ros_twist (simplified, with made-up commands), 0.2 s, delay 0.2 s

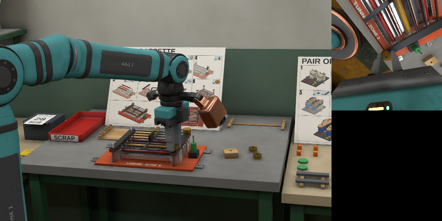R 601 -80 72, 1 -1 -100, 100 -1 1, 23. Camera -598 -880 598, 79 54 -28, 55 -83 -4

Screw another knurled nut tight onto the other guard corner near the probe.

twist: {linear: {x: 0.000, y: 0.000, z: 0.000}, angular: {x: 0.00, y: -0.02, z: -1.96}}
gripper: {position: 0.000}
